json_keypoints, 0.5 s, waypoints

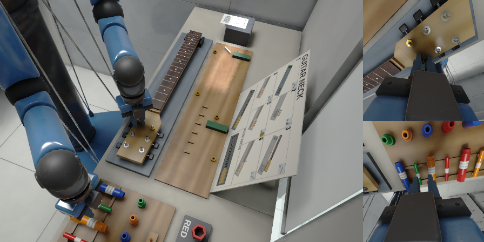R 373 -425 83, 0 0 -100, -1 -100 0, 23. L 362 -129 59, 0 0 -100, -72 -70 0, 15. Base. Camera 631 -537 742, -16 55 -82, 94 33 3
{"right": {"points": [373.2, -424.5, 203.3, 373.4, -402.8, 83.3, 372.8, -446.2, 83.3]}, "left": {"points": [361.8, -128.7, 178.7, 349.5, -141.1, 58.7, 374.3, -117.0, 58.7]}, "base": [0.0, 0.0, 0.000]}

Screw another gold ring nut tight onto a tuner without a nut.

{"right": {"points": [372.8, -424.2, 203.6, 373.2, -402.5, 83.6, 372.7, -445.9, 83.6]}, "left": {"points": [360.6, -129.4, 177.3, 351.8, -125.2, 57.3, 370.1, -133.3, 57.3]}, "base": [0.0, 0.8, 0.000]}
